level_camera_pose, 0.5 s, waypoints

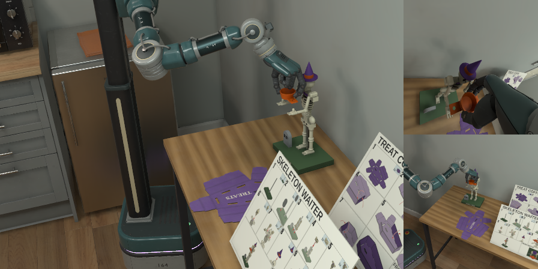R 198 829 1602, -1 100 0, 92 1 -40, 39, tips 15 19 124, 24 73 125, 6 74 125, -10 42 56, -22 42 51. Base. Camera 1903, -4 51 86, 100 8 0
R550707650499600500592501460039t500500500i500500500m500500500r500500500l500500500 B500500500

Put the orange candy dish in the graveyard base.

R550711650499600500591501459024t502525494i498486496m500487496l501499501
